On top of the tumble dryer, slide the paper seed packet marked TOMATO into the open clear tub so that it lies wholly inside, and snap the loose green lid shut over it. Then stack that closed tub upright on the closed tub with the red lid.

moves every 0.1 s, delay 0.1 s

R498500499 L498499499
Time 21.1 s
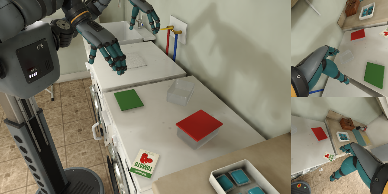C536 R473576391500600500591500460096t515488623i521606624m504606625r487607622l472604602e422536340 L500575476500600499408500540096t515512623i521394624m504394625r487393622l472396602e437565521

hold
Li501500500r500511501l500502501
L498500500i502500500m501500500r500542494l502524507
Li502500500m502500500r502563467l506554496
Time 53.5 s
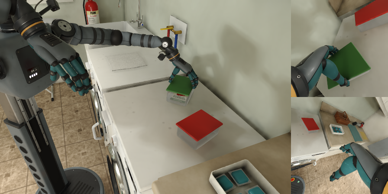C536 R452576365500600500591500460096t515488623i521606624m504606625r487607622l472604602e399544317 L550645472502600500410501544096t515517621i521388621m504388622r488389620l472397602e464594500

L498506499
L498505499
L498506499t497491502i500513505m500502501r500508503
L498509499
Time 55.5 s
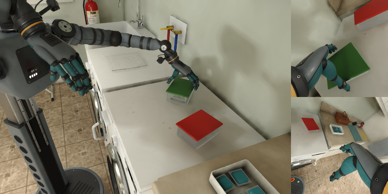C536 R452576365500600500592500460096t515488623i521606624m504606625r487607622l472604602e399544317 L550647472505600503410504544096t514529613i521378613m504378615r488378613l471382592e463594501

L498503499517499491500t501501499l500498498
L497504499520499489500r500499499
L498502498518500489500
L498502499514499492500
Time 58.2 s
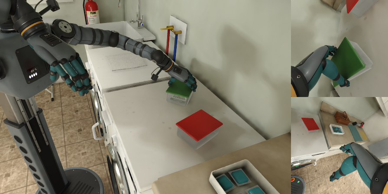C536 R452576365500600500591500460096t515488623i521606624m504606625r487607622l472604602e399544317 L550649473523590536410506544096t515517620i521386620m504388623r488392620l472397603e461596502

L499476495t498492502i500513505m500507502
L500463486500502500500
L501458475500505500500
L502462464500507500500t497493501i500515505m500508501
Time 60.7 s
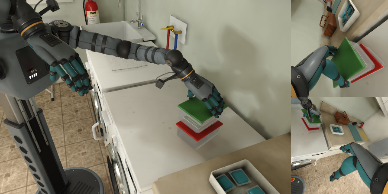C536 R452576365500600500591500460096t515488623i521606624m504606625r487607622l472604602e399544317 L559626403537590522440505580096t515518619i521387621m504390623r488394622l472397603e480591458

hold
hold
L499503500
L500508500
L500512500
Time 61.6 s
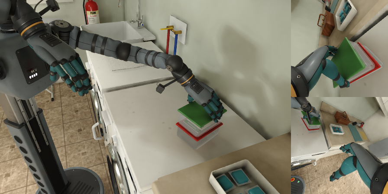C536 R452576365500600500591500460096t515488623i521606624m504606625r487607622l472604602e399544317 L559632402537590521441505581096t515518619i521387621m504390623r488394622l472397603e479594457

L498502501
hold
hold
Lt499497501i500507503m500503501r500501500
L499501501t499500500i500500501m500500501r500500501
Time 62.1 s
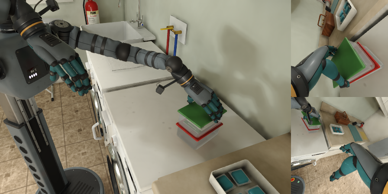C536 R452576365500600500591500460096t515488623i521606624m504606625r487607622l472604602e399544317 L559632402537590521441506581096t515518619i521387621m504390623r488394622l472397603e479594457

L498500501t500501499i500499499m500499499r500499500l500499500
Lt500501499i500500499m500499498r500498499l500498499
L499499501t500502499i500499499m500498498r500497498l500497498
Lt505503499i500498498m500497498r500497498l500496498
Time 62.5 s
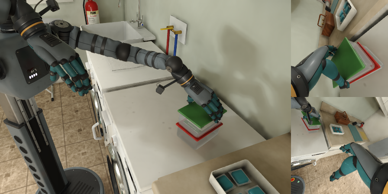C536 R452576365500600500591500460096t515488623i521606624m504606625r487607622l472604602e399544317 L560632402537590521441505581096t515521618i521385619m504388622r487391621l472396602e479594457

Lt505509495i500492494m500490494r500487492l500489491
L497496500t498507496i500493495m500491494r501491494l500489491
L497490501t495503498i500496497r500492495
L496483502t497500499r500496497l499495496
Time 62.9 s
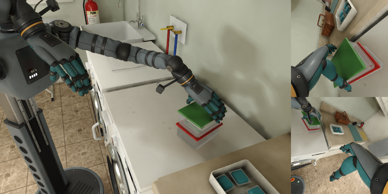C536 R452576365500600500591500460096t515488623i521606624m504606625r487607622l472604602e399544317 L559630402537590521441505581096t515529614i521378614m504378616r488381614l472385594e480593457

L491474504
L485466506l500498498
L479464508l500499499e501488518
L473467510
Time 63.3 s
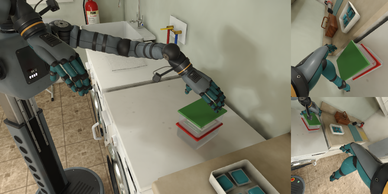C536 R452576365500600500591500460096t515488623i521606624m504606625r487607622l472604602e399544317 L554617404537590521441506581096t514527614i521378614m504378615r487378612l471382591e480589464

L469473512t501501500
L469477512
L473483510
L479489507
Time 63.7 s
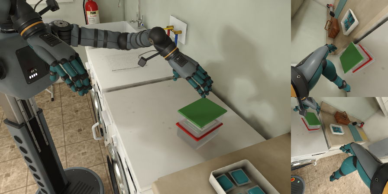C536 R452576365500600500591500460096t515488623i521606624m504606625r487607622l472604602e399544317 L541606409538590521441506581096t515528614i521378614m504378615r487378612l471381591e479587473

L488495504
L495498502
hold
hold
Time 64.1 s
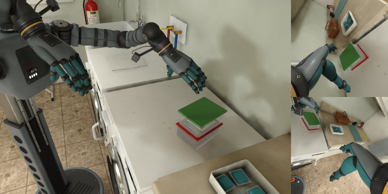C536 R452576365500600500591500460096t515488623i521606624m504606625r487607622l472604602e399544317 L538605411537590521441505581096t515528614i521378614m504378615r487378612l471381591e479587475

hold
hold
hold
hold
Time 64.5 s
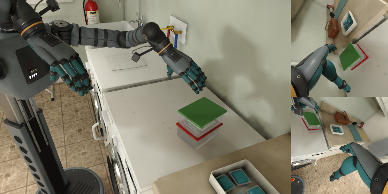C536 R452576365500600500591500460096t515488623i521606624m504606625r487607622l472604602e399544317 L538605411537591521441505581096t515528614i521378614m504378615r487378612l471381591e479587475

hold
hold
hold
hold
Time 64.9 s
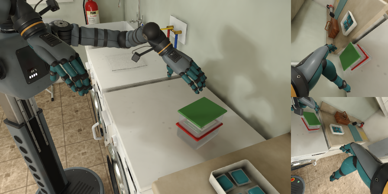C536 R452576365500600500591500460096t515488623i521606624m504606625r487607622l472604602e399544317 L538605411537591521441505581096t515528614i521378614m504378615r487378612l471381591e479587475

done
